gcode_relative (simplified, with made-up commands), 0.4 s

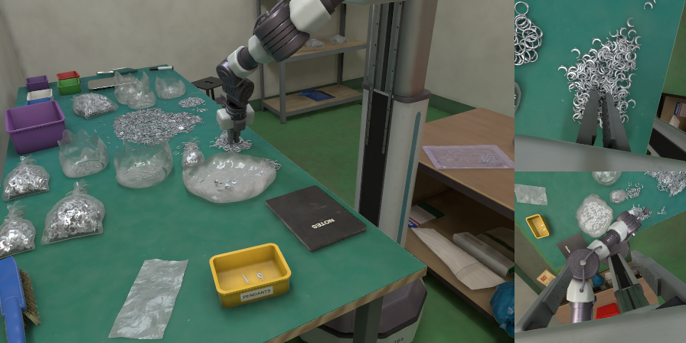R 376 9 1280, 0 0 -100, -18 -98 0, 104. L 358 -223 759, 0 -37 -93, -100 0 0, 9. Camera 781 885 1303, -36 -79 -49, -90 44 -5

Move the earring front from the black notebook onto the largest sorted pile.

T2 G91 G1 X-0.4 Y1.8 Z-0.2 A0.0 B0.0 C0.0 S0.0
